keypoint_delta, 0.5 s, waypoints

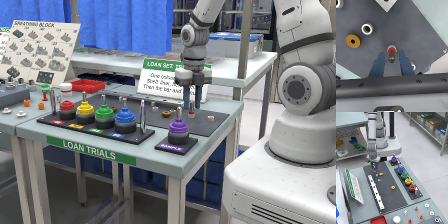R 83 317 1007, 0 100 1, 92 0 38, 28. Camera 359, 1 32 95, 100 -2 0

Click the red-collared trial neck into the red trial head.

R500509500
